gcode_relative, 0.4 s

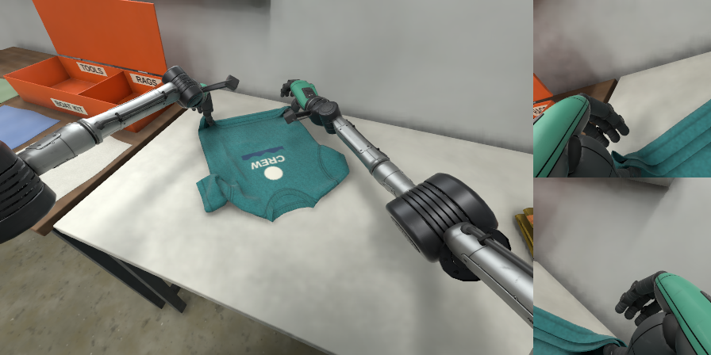R 844 -120 45, 64 29 -71, 71 13 69, 38, tips 15 20 124, 21 73 125, 4 73 125, -13 70 121, -28 73 110. L 786 121 41, 25 -7 -97, -96 -16 -24, 38, tips 15 -20 124, 21 -73 125, 4 -73 125, -13 -73 122, -28 -74 109. Base. Head -4 36. Camera 175 -6 424, 67 -6 -74, -7 -100 1

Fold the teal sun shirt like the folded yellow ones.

T1 G91 G1 X2.0 Y2.3 Z2.3 A0.0 B0.0 C-0.5 S38.3
T2 G91 G1 X4.2 Y1.1 Z1.8 A0.0 B0.1 C0.5 S38.0
